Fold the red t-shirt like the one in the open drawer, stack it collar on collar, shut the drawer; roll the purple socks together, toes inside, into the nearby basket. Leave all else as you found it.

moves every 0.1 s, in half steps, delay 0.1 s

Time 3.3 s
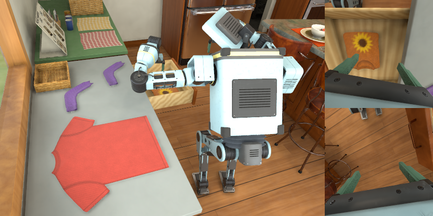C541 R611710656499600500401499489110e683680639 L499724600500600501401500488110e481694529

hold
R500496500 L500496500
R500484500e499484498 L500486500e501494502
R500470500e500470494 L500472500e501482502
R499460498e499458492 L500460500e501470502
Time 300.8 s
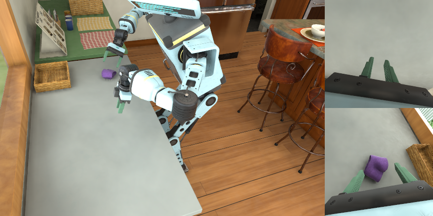C541 R426717607473566430414450487090e476653709 L459702478475596492531500405030e531653433

R499502498490522476504
R499502496490524476500
R499502496490524476503
R499504496489524474500
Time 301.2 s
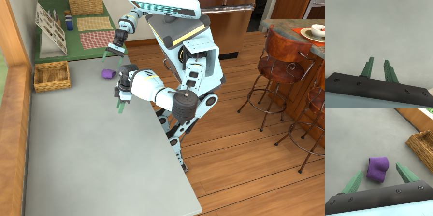C541 R426717606472565429406467507097e475653709 L459702478475596492531500405030e531653433

R498504494489524474503
R498506494490524476500
R496506495490522478500
R496508493492518482500
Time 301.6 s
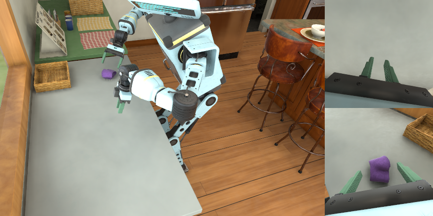C541 R425718605472565429404487526100e473654708 L459702478475596492531500405030e531653433

R497508491492516484504
R497508491495514485500
R497508491496510489500
R496510489498506494500
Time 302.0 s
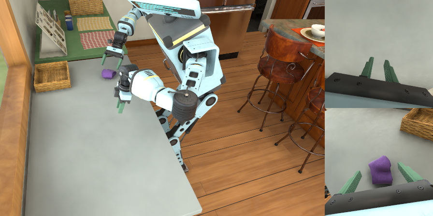C541 R425720603472564429407499536104e471655707 L459702478475596492531500405030e531653433

R493512485e477502487
R489518480500502500500e468502481
R487524473
R488528470
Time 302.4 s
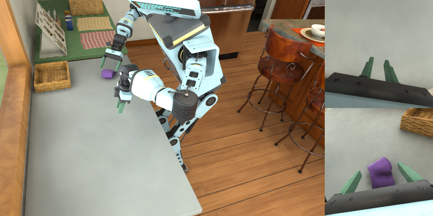C541 R422724598471565429407500537104e464656703 L459702478475596492531500405030e531653433

R488526472
R492520477
R495514485
R497508492
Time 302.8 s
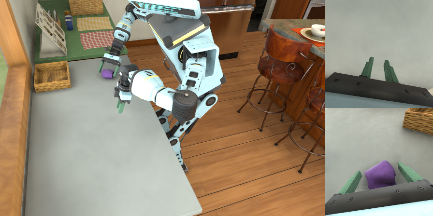C541 R421729593471565429407500537104e458659698 L459702478475597492531500405030e531653433

hold
hold
hold
R500500506500500500494
R501500510498498501484
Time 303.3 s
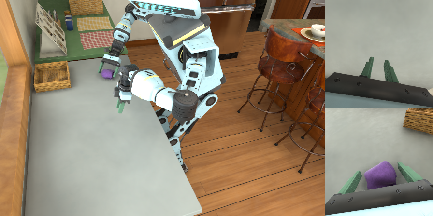C541 R421729593471565429407500537099e458659698 L459702478475596492531500405030e531653433

R503502509
R503504508500500500500
hold
R501500502
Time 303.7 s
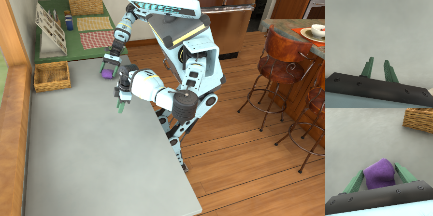C541 R421729595472564429407500537088e460659699 L459702478475596492531500405030e531653433

R503500501500500500488
hold
R500500500
hold
R500500500500500500490
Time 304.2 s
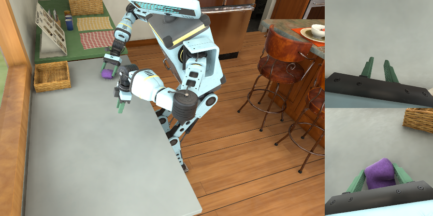C541 R421729595472564429407500537076e460659700 L459702478475596492531500405030e531653433

R500500500
hold
hold
R500500500500500500490
